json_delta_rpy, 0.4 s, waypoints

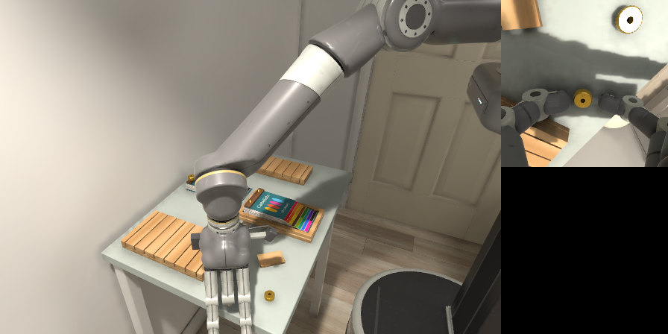R 590 460 7, 0 0 -100, -45 89 0, 31, tips 0 -28 158, 30 121 160, 0 26 160, -30 121 160. Base. Camera 369 869 599, 32 -79 -53, -93 -37 -1

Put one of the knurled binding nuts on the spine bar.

{"arm": {"position": {"x": 0.2, "y": 0.0, "z": -4.6}, "rotation": {"roll": 0.1, "pitch": -0.1, "yaw": 0.0}, "grip": 0.19, "thumb": {"thumb_x": 0.0, "thumb_y": 2.2, "thumb_z": -0.1}, "index": {"index_x": 0.0, "index_y": 4.1, "index_z": -4.1}, "middle": {"middle_x": 0.0, "middle_y": -1.9, "middle_z": 0.0}, "ring": {"ring_x": 0.0, "ring_y": 4.3, "ring_z": -4.2}}}
